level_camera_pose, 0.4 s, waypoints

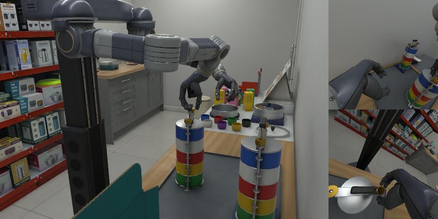R 100 282 978, 8 99 -7, -76 11 64, 30, tips 15 25 124, 23 69 125, 6 70 125, -10 40 66, -22 39 60. L 252 289 1123, -36 70 -61, -81 9 57, 32, tips 15 -23 124, 23 -70 125, 6 -70 125, -10 -41 66, -21 -39 59. Base. Camera 575, -1 29 96, 100 2 0
R525570494508599493424511564030t500500500i500500500m500500500r500500500l500500500 L563572531464570439419509557032t500500500i500500500m500500500r500500500l500500500 B500500500

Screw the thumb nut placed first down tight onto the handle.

R525572494511599498402511514021t500504501i500496501m500495500r500500499
